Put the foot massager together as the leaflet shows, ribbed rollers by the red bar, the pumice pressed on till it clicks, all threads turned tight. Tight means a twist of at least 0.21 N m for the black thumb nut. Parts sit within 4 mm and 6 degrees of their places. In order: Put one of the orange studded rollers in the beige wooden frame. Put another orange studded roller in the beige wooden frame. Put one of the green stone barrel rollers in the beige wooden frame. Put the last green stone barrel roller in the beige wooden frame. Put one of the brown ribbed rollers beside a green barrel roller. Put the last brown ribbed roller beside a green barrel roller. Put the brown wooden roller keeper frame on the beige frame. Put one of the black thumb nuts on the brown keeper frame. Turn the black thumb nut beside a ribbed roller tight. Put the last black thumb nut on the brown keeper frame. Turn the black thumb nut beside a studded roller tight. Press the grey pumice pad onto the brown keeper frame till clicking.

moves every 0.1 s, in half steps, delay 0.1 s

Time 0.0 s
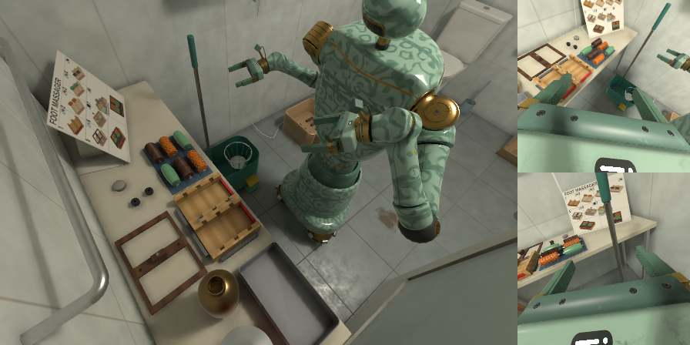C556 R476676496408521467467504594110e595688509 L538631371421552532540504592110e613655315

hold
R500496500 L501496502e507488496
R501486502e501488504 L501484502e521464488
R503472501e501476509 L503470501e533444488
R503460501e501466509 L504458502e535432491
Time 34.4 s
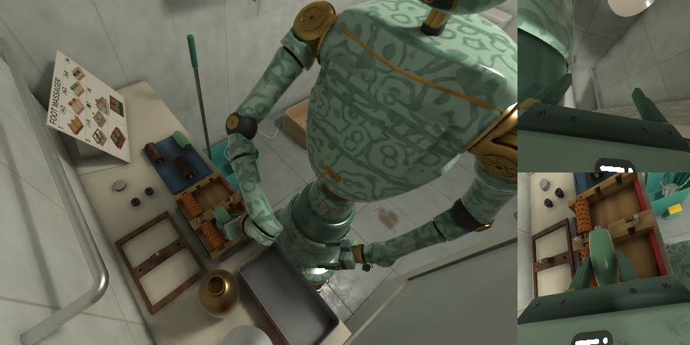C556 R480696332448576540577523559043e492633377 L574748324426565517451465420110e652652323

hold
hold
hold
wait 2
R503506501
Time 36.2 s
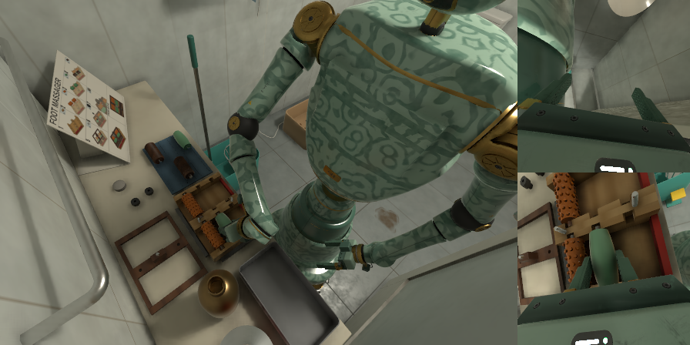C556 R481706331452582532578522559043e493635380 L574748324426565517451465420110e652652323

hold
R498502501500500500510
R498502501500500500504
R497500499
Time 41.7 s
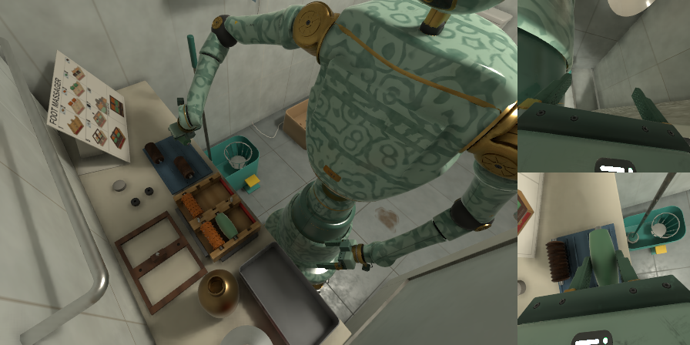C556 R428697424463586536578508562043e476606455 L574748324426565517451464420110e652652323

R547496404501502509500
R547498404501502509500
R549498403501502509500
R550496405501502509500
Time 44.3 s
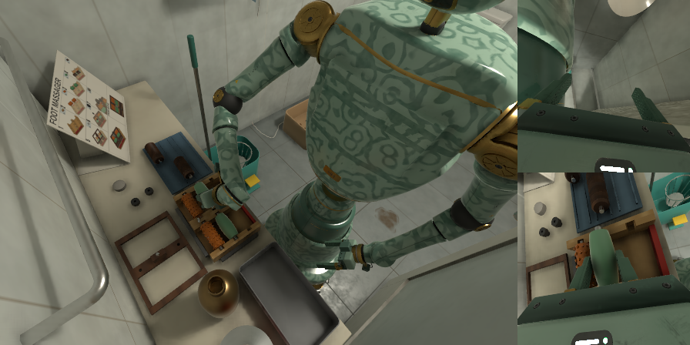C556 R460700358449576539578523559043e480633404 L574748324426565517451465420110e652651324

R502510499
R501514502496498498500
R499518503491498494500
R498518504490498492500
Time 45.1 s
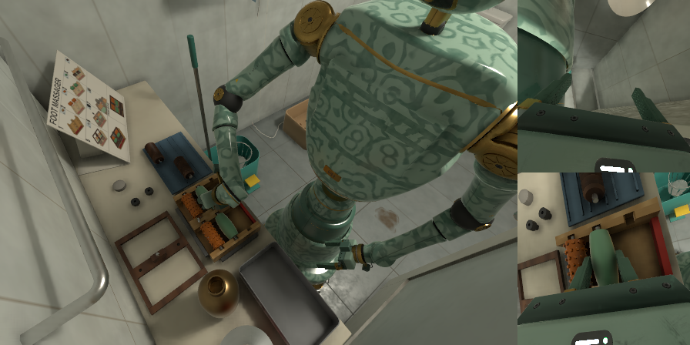C556 R460706358452581533578523559043e480633406 L574748324426565517451464420110e652651324

R500502500
hold
hold
R500504500500500500510
R500504500500500500504
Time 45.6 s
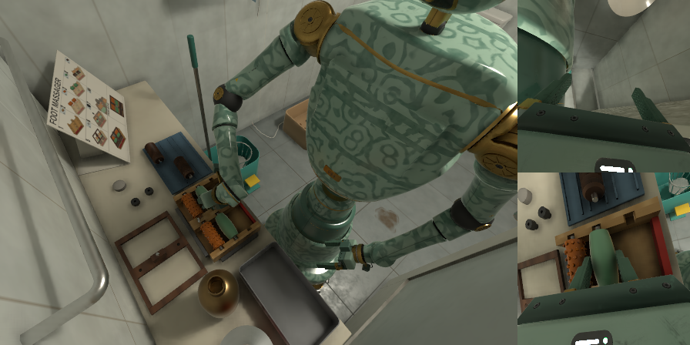C556 R460706358452582532578523559043e480633407 L574748324426565517451464420110e652651324

hold
hold
R503482498
R512456492
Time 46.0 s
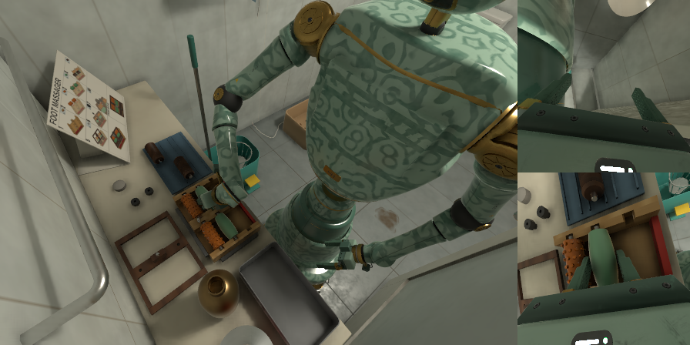C556 R460706358452582532578523559047e480633407 L574748324426565517451465420110e652651324

R509436499501500497500
R493430519500500493500
R470446546501500490500
R450474569501498487500
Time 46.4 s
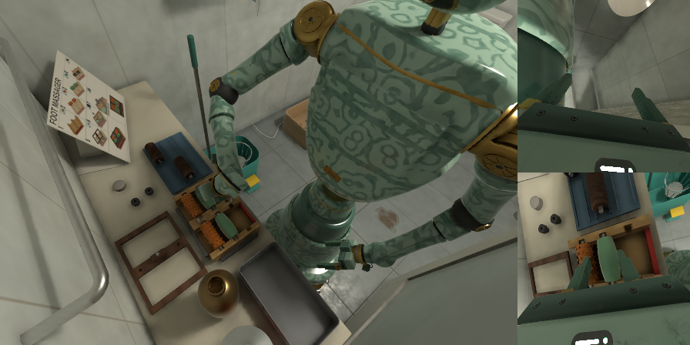C556 R460693360455584531578521559047e477630411 L574748324426565517451465420110e652651324

R437492582500498486500
R432498586499498484500
R434502582499498484500
R436510581500498486500
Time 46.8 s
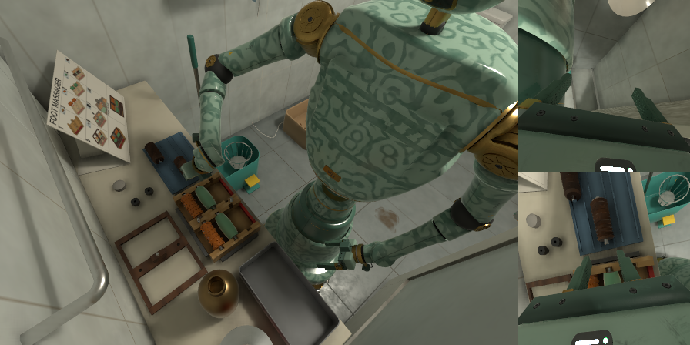C556 R446691376463588530579513560047e472622427 L574748324426565517451465420110e652651324

R446522567500498488500
R461532547
R478530524
R492514510
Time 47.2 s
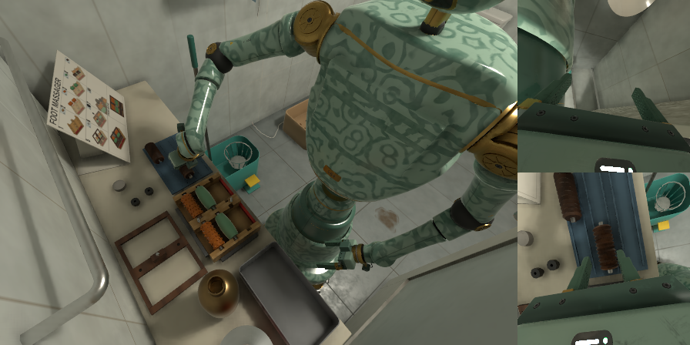C556 R437696388469590529579507561047e472617436 L574748324426565517451465420110e652651324

hold
R500498500500500500500
hold
hold
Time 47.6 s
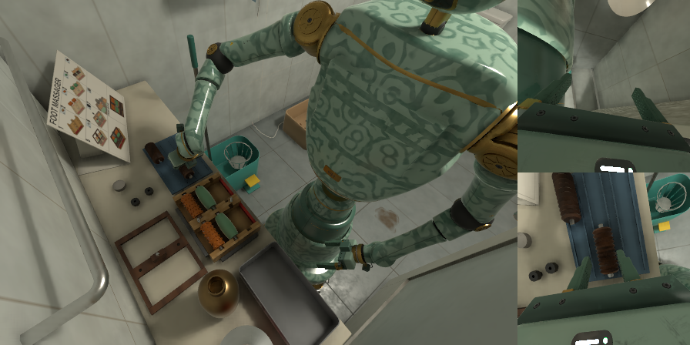C556 R436698390469590529579507561047e473618436 L574748324426565517451465420110e652651324

hold
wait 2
R501520504
R499542510500502500500
R494550513
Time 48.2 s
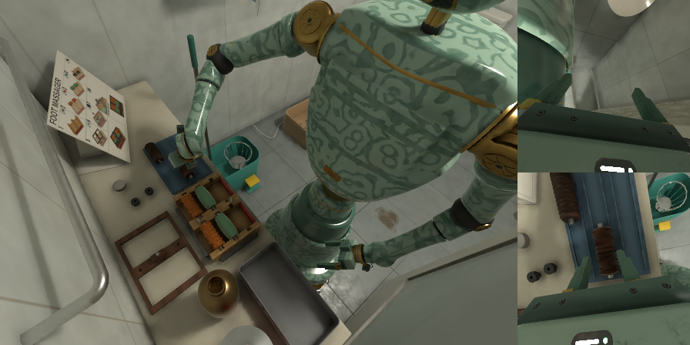C556 R436701390469590529579507561047e473618436 L574748324426565517451465420110e652651324

R492542513
R494524509
R498508504
R500500500
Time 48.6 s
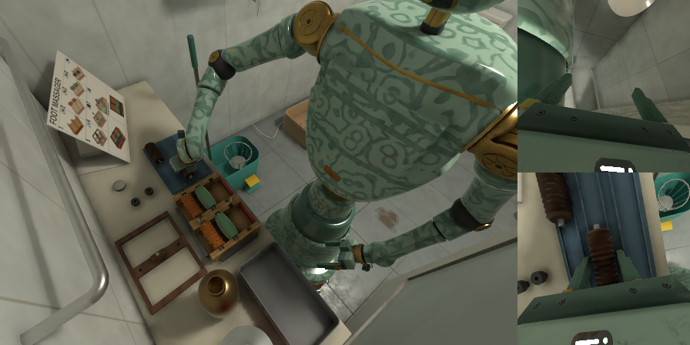C556 R434708392469590530579507560047e474622434 L574748324426565517451465420110e652651324

R500500500500500500481
hold
hold
hold
R500494500
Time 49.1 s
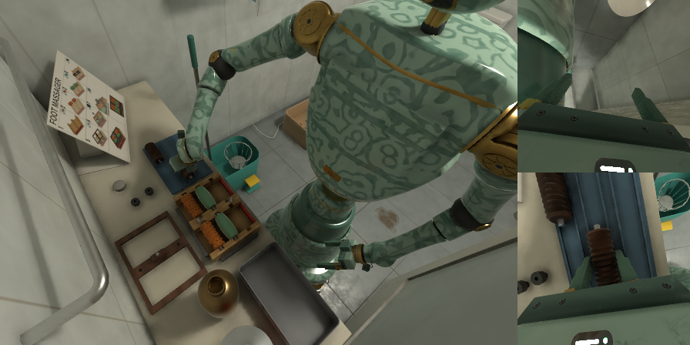C556 R434708392469590530579507560043e474622434 L574748324426565517451465420110e652651324

R500468500
R503436498
R516416487
R529414471502500499500e483468504
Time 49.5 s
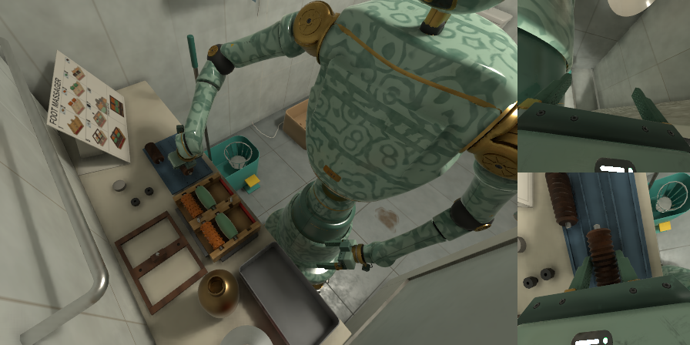C556 R435699392469590529579508561043e473619437 L574748324426565517451465420110e652651324

R554444450504502499500
R570476432507502500500
R582494425507500500500
R584498421506500501500
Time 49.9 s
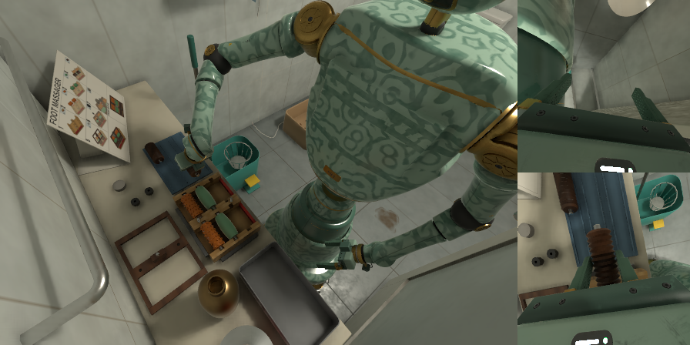C556 R447690380470590532580505560043e471617433 L574748324426565517451465420110e652651323

R584498423506500501500
R584498421504500499500
R584498421504500499500
R584500423506500501500
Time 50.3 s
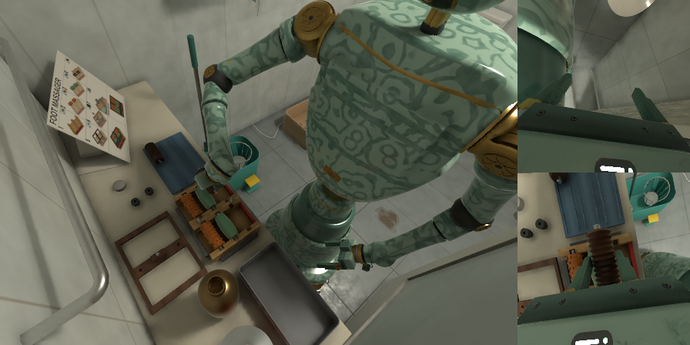C556 R465690364469588535580503560043e472624417 L574748324426565517451465420110e652651323

R584498423506500501500
R582500425504500499500
R580504426504502499500
R573514433504502499500
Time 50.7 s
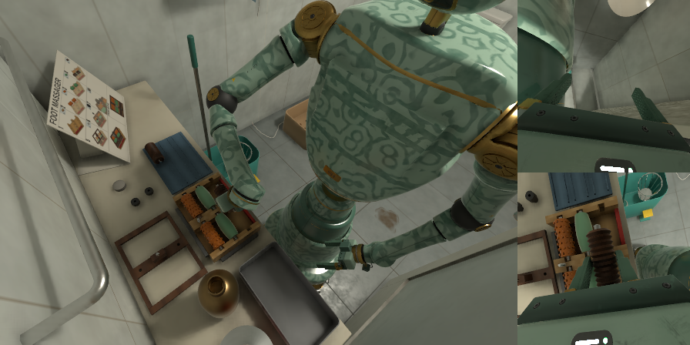C556 R482690348469587539580501560043e477626396 L574748324426565517451465420110e652651323

R548530456
R525542479
R508530497
R501512502
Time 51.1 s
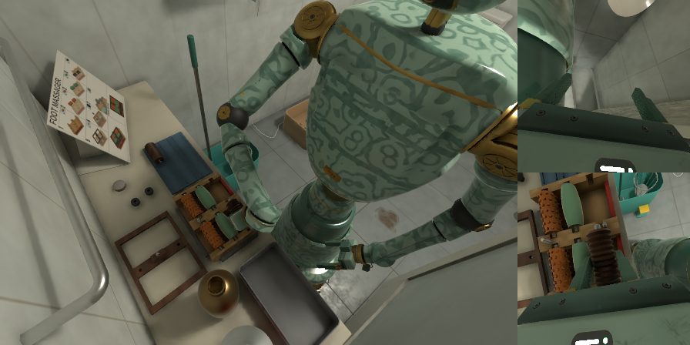C556 R491697339470586541580500560043e485630383 L574748324426565517451465420110e652651323

hold
hold
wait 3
R503500498501496502500
R506502498
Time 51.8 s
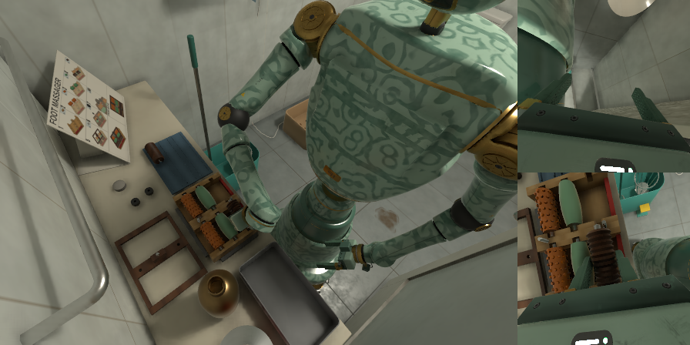C556 R491697340470586541580500560043e486631384 L574748324426565517451465420110e652651323

R504506499500496500500
R501508502
R502510499
R502510496
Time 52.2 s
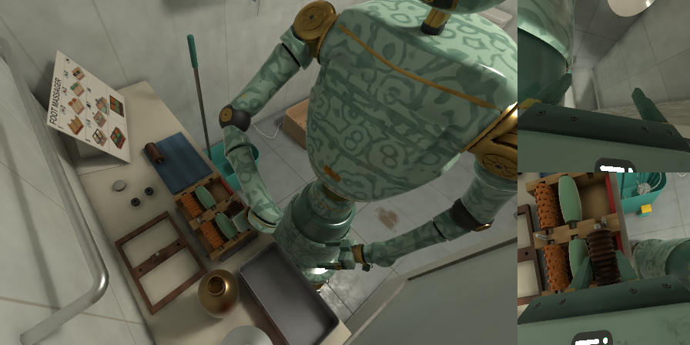C556 R492699339468586540578500562043e487632383 L574748324426565517451465420110e652651323

R502510496
R502510499
R503516501495500496500
R501518502491500494500
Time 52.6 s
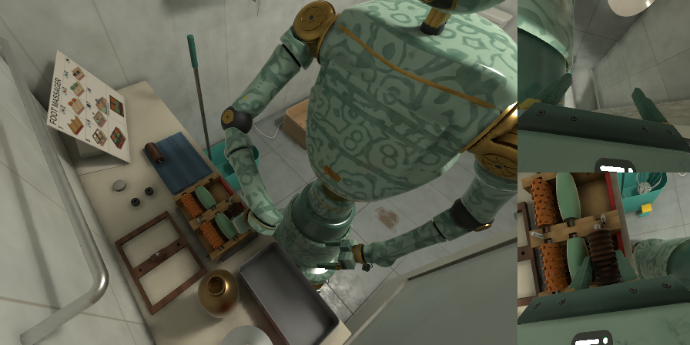C556 R492701339468586540579500562043e488633383 L574748324426565517451465420110e652651323

R501518502490500492500
R498516501490500492500e501512523
R498510501e502510518
R500504500496498498500
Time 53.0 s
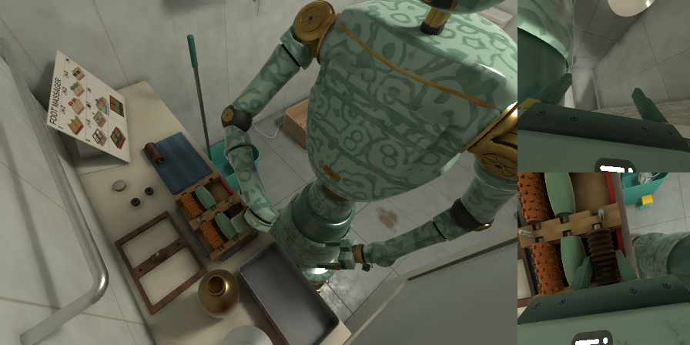C556 R492705339473590535579500561043e488635387 L574748324426565517451465420110e652651324

R500502500
hold
hold
R498500501500500500510
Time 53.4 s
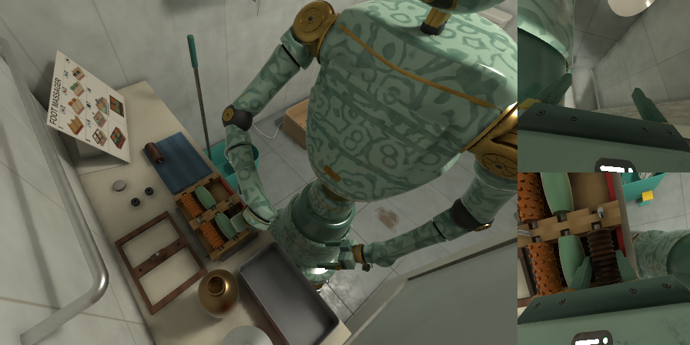C556 R492706339474591533579500562043e488636388 L574748324426565517451465420110e652651324

R498500501500500500504
R499494498
R503468493
R504438492
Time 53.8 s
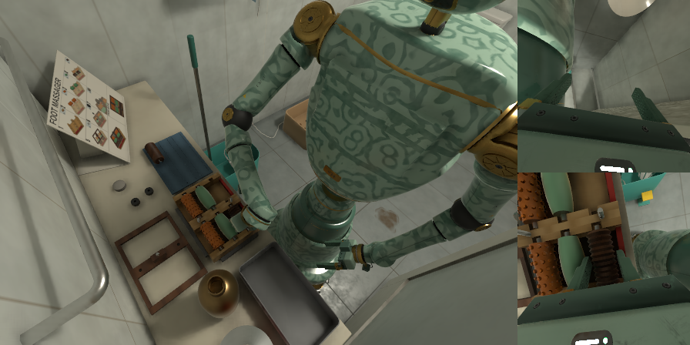C556 R492705339474591533579500561047e488636388 L574748324426565517451465420110e652651324

R486428507
R459434529
R430460553501500502500
R414486566
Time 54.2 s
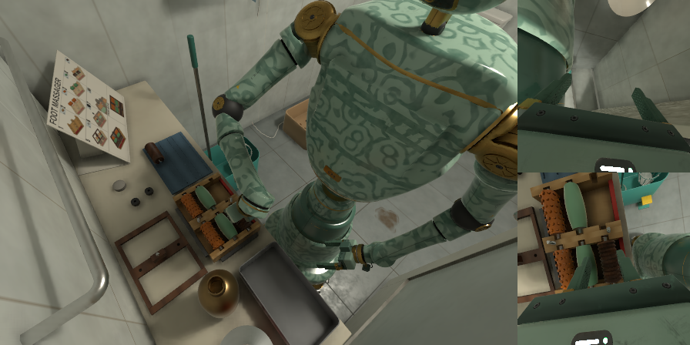C556 R487691342474591532579501562047e481630391 L574748324426565517451465420110e652651324

R407500573499500503500
R407500573
R409500572
R409500572
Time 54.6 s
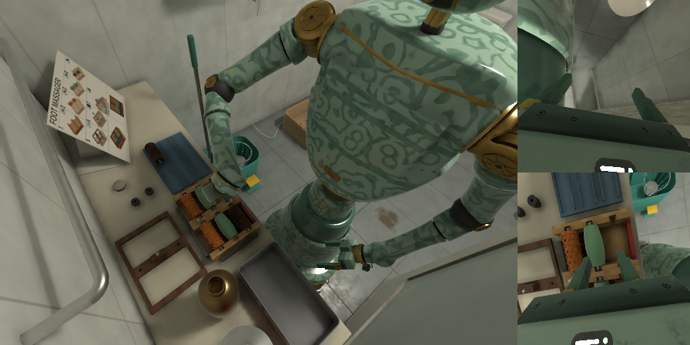C556 R467691357472591532579502562047e474626408 L574748324426565517451465420110e652651324

R409500572498502501500
R409500572
R409500572499500503500
R409500569498500504500
